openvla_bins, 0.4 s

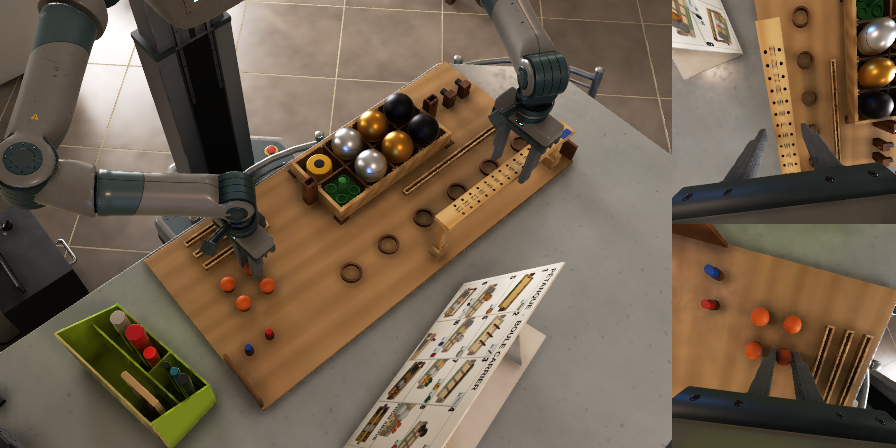R -176 87 1413, 0 52 85, -71 -60 37, 28. L 354 -119 1387, 0 52 85, -64 -65 40, 62. Base. Camera 2181, 0 -53 -85

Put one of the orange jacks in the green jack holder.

152 101 123 128 134 137 0 128 128 128 128 128 128 124 128 128 128
